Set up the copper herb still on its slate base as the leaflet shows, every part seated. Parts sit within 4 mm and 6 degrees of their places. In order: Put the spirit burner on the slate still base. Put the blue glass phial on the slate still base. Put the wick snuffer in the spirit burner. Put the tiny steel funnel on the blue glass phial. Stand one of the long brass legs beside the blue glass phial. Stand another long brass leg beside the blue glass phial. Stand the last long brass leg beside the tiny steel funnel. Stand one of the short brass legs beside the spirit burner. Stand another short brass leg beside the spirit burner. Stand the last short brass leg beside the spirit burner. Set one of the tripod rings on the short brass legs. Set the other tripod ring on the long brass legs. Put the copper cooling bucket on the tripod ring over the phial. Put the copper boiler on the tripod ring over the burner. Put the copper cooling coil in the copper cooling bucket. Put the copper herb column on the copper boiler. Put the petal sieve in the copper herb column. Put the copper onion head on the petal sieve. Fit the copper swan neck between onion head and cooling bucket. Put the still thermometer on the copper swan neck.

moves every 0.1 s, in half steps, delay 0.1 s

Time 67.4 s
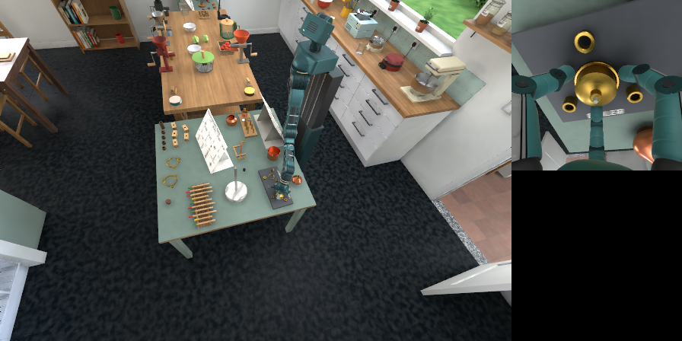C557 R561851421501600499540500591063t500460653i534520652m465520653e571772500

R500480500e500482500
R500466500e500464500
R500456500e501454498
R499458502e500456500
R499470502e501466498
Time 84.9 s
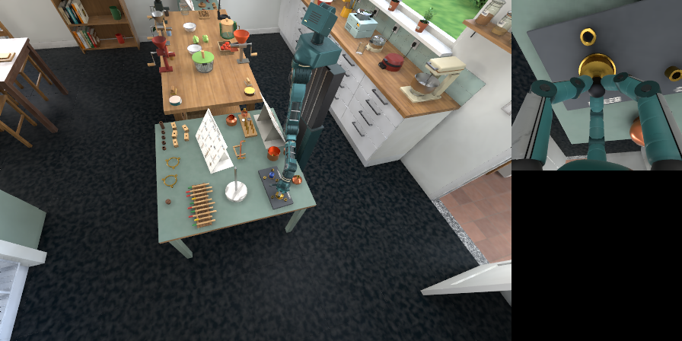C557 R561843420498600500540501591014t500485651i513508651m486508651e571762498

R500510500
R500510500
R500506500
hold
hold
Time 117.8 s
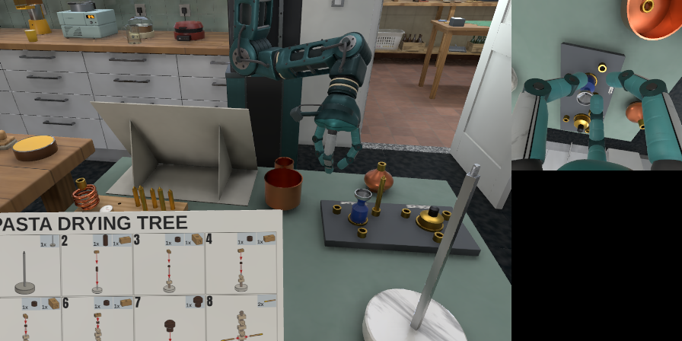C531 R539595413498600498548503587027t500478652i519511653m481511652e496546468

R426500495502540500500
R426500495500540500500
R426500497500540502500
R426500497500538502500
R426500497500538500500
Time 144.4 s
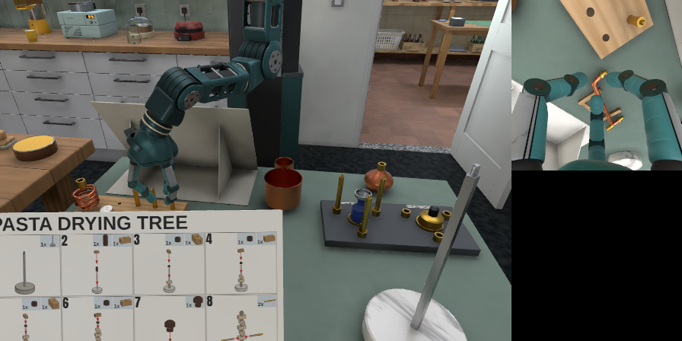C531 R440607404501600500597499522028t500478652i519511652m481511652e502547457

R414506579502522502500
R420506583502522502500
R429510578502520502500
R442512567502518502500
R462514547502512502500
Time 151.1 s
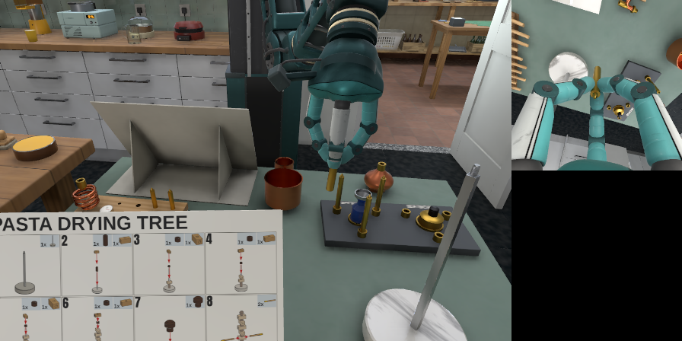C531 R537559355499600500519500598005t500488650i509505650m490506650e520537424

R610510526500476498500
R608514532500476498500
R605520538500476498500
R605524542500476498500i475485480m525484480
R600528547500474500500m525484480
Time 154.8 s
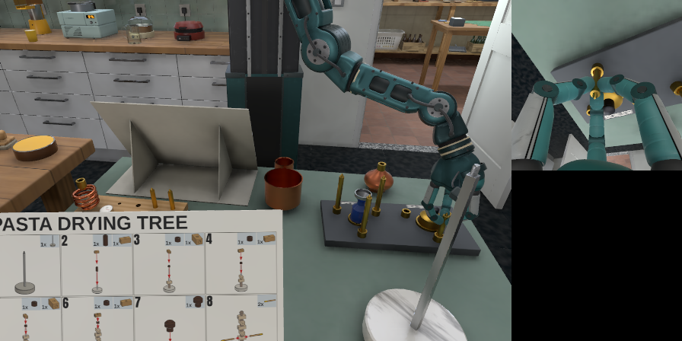C531 R603619390505600498447504585005t500488650i509505650m490506650e539537439

Rm525483479
Rm525483479
Rm525483479
Rm525483479
Rt500511494i486492491m513491491
Rt500499500i499500500m501500500
Ri501500500m499500500
Rt500499500i501501500m499501500
Rt500499500i501501500m499501500
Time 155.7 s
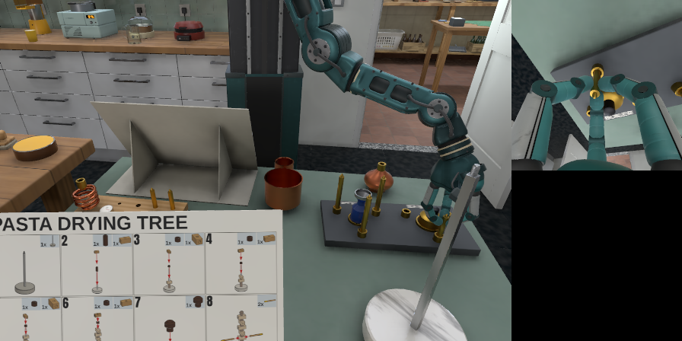C531 R603619390505600498447504585010t500486651i510506650m488507651e539537439

R500502500t500498500i502501500m498501500
hold
hold
Rt500499500i502501500m499501500
Rt500498501i504502501m497502501
Rt500497501i505503501m496502501
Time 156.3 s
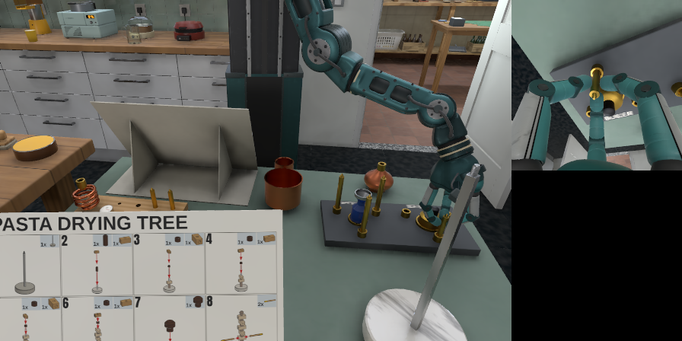C531 R603619390505600498447504585015t500483651i513508651m486508651e539537439

Rt500497501i504502501
R500496500t500497501i503502501m498501501
R500486500
R498468500500502500500m499501501
R498448500500504500500
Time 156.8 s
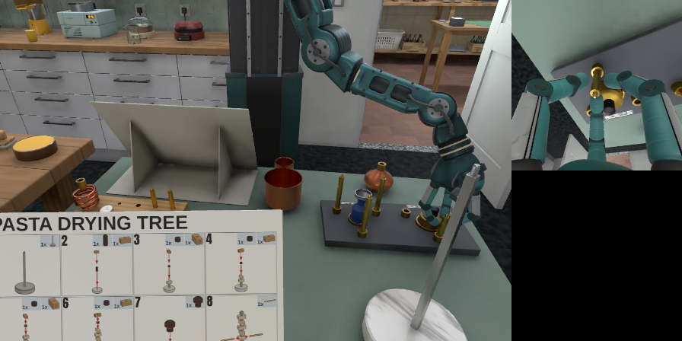C531 R603617390505600498447504585024t500480652i517510652m483510652e538538440

R494426501500512502500t500498500i502501500m498501500
R486408503500524502500i502501501
R473400506500532502500
R461400508502538500500
R443406511502540502500
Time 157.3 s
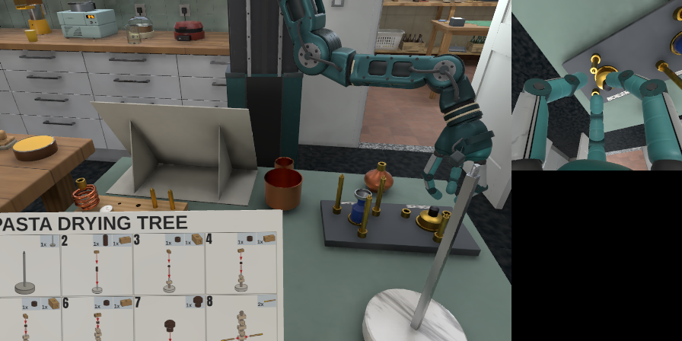C531 R599596391504600497463505593028t500478652i519511653m481511652e533541444

R426416513502540502500
R412432516502540502500
R402446519502540502500
R394460520502540502500
R390470520502540502500
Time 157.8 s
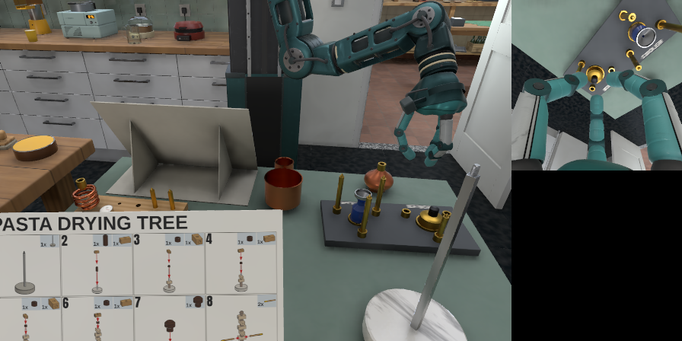C531 R578577395504600496497504600028t500478652i520511653m481511652e523544449

R386480520502540502500
R386488520502540504500
R384494521502542504500
R386498522502542502500
R384500521502540502500
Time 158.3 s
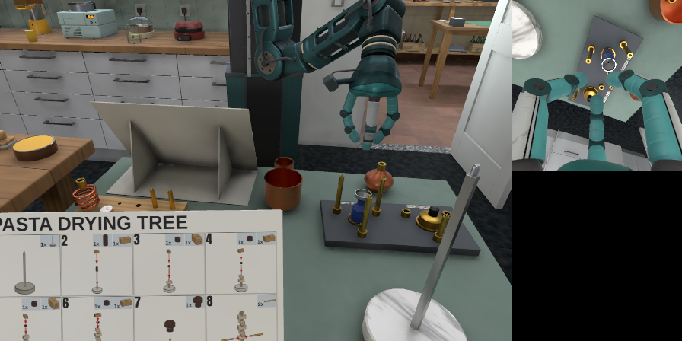C531 R550573401502600497532503595028t500478652i520511653m481511652e508547458

R384500519502540502500
R384500521502540502500
R386502522502540502500
R386502522502540502500
R386502520500540502500
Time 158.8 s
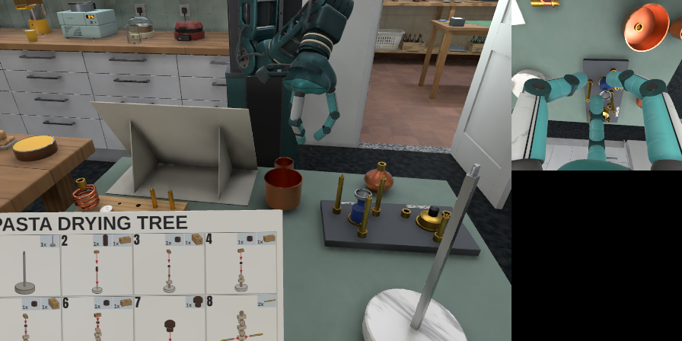C531 R517573407501600498566501576028t500478652i520511653m481511652e499546472

R384500519500540502500
R384500521500540502500
R384502521502540502500
R384502521502540504500
R384504519502540504500
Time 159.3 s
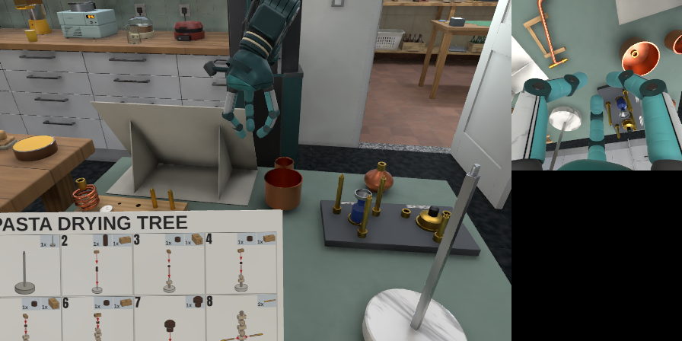C531 R488573413501600499588500548028t500478652i520511653m481511652e506545481

R384506519500540502500
R384510519500540502500
R384516519502540502500
R386526520502540502500
R388536520502540502500
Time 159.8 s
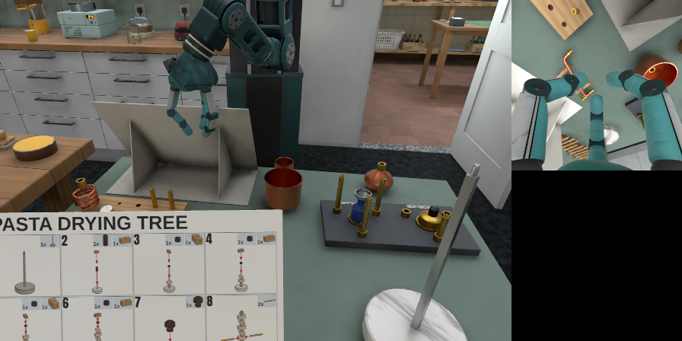C531 R460576418501600499599499515028t500478652i520511653m481511652e512546470

R394548518502540502500
R404562517502540502500
R418578515502540502500
R433592510502540502500
R451598508502538502500
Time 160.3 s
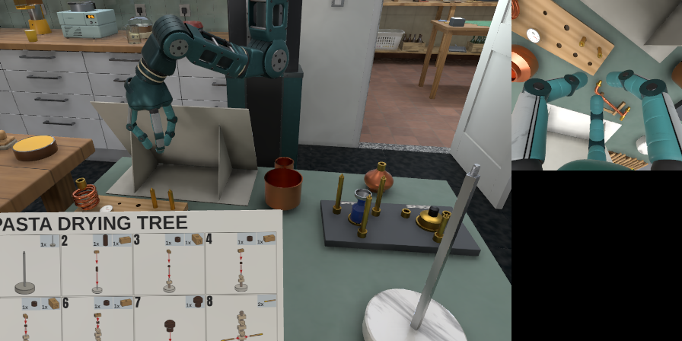C531 R439591422501600500599499484028t500478652i520511653m481511652e504547460

R467598505500534502500
R482582502500526504500
R492558501500516502500
R498532500
R498512500500502502500
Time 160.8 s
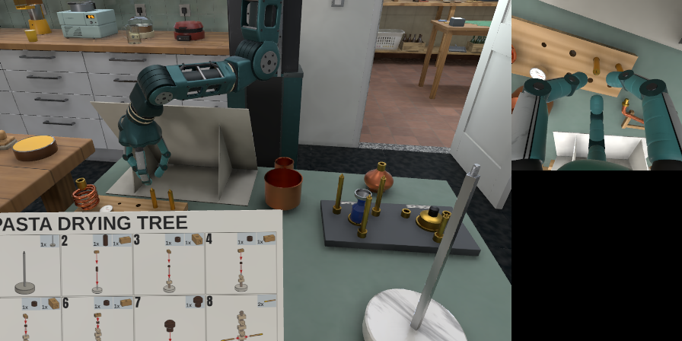C531 R433611423501600500592499461028t500478652i520511653m481511652e500547457

hold
R500500500
hold
R502508500
R502520500
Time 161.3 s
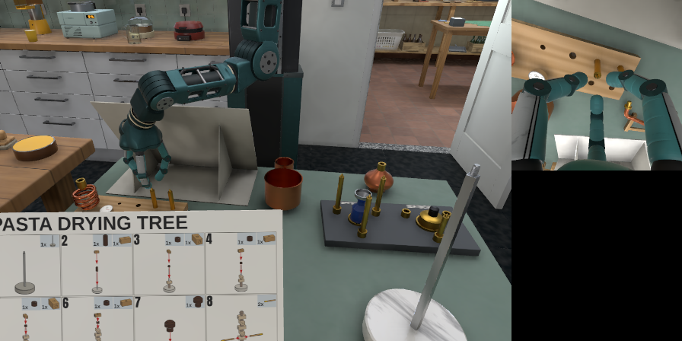C531 R433612423500600500592500461028t500478652i520511653m481511652e501547457

R502532500
R500540500500502500500
R500540500t500501500i498499499m501500500
R500534500t500507497i490494495m509495496
R500522500t500502500i498499500m501499500
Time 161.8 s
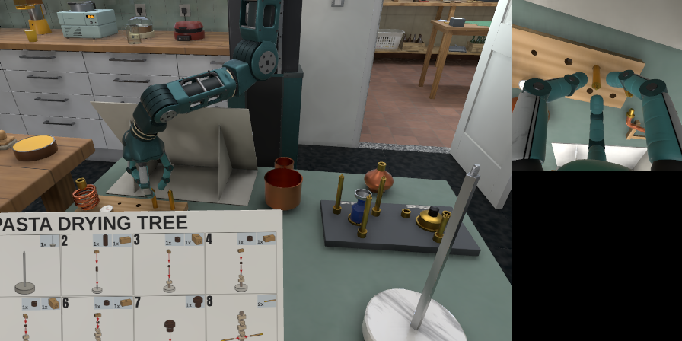C531 R433621423500600500592500460024t500479652i517510652m482510652e499547456

Rt500505498i493496497m507496497
R500502500t500512495i485491492m515491492
Rt500501499i498499499m502499499
Rt500505498i494496497m506496497
Rt500513493i484491490m516491490
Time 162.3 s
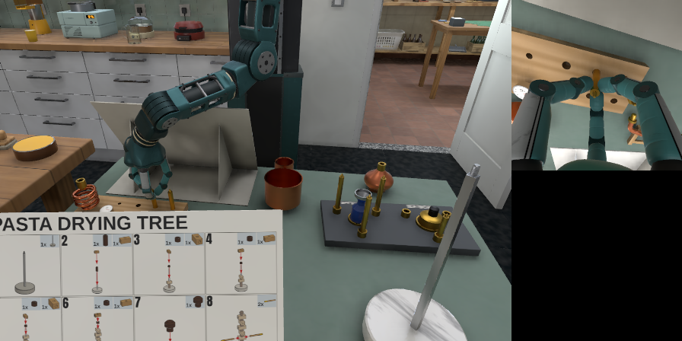C531 R433622423500600500592500460009t500485650i510506649m489506649e499547456

Rt500521488i476486482m524486482
Rm522487483
hold
Rt500520488
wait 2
R500492500
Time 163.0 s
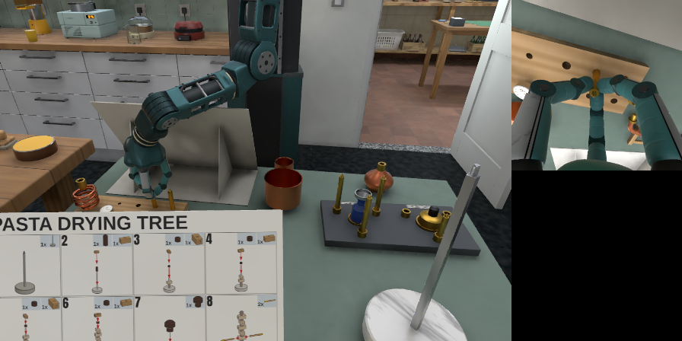C531 R433622423500600500592500460005t500486649i508505648m491505648e499547456

R500482500
R502462498500496500500
R503444494500492500500
R508424483500484500500
R515414469502478500500
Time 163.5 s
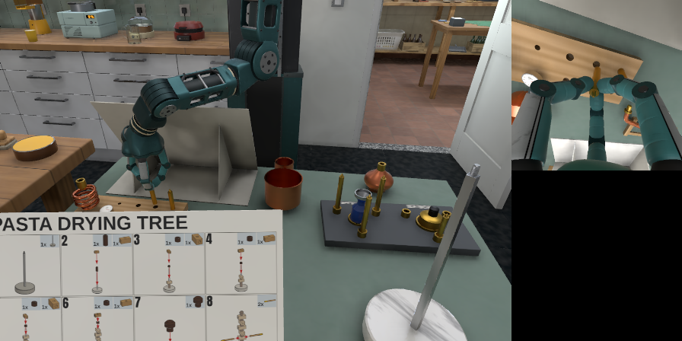C531 R434609421500600500595500468005t500486649i508505648m491505648e501547457

R527418448502472498500
R539430429500470498500
R550446416500468498500
R560462411500468500500
R570478412500468500500i479486483m521487484
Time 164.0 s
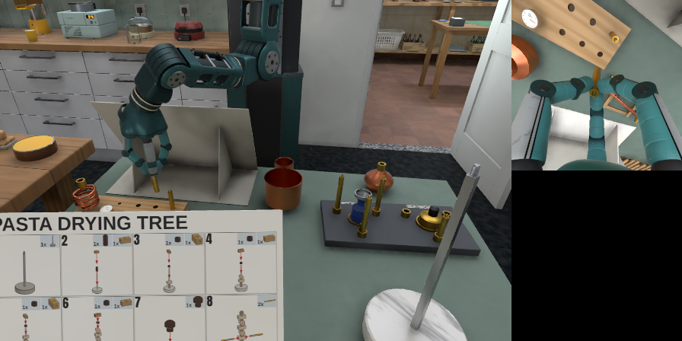C531 R444595404499600501600501491005t500486649i508505648m491505648e501547455

R580488413498470498500
R586496420498470498500i479486483m521487484
R591498426498468498500i479486484m521486484
R595500432498468498500i479486484m521486484
R600500437500468498500i479486484m521486484
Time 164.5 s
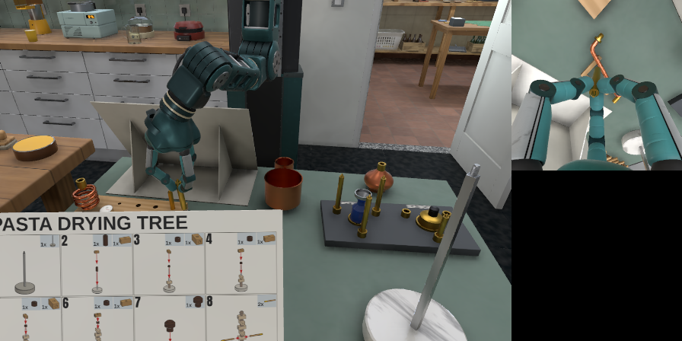C531 R466593384500600500598500519005t500486649i508505648m492505648e502546450

R603502445500470498500i479486483m521486484
R607500452498470500500t500521488i479486483m521486484
R610500460498468498500i479486483m521486484
R613500468500468498500i479486483m521486484
R615500476500468498500i479486483m521486483
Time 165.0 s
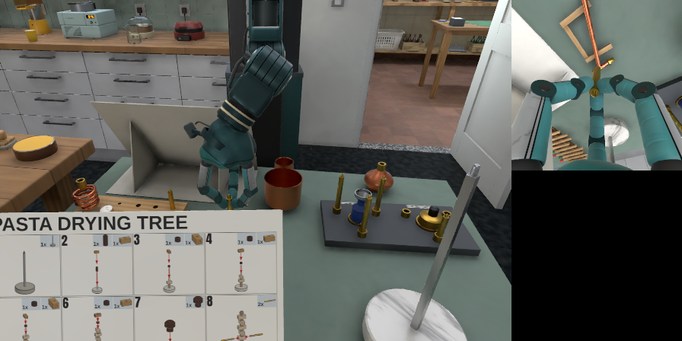C531 R497593372499600501588500548005t500486650i508505648m491505648e506546445

R616500483500468498500i479486483m521486483
R615500491500468498500i479486483m521486483
R617500499498470498500i479486483m521486483
R616500507498470498500i479486483m521486483
R615500515500468498500i479486483m521486483
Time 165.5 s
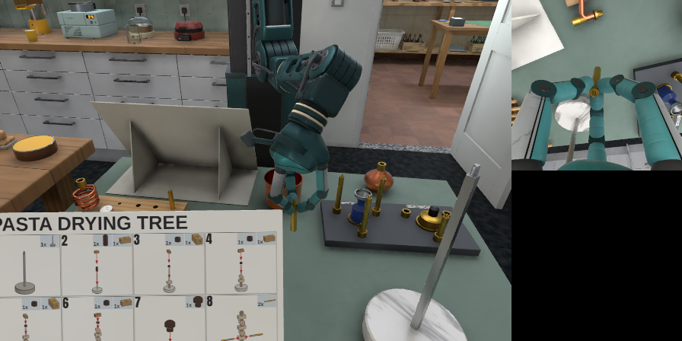C531 R523593371499600500573501568005t500486650i508505648m491505648e512545443

R614500523500468498500i479485483m521486483
R614500529500470498500t500521487i479485483m520486483
R611498536500470498500i479485483m520486483
R609498542500468498500i479485483m520485483
R604500550500468498500i479485483m520486484
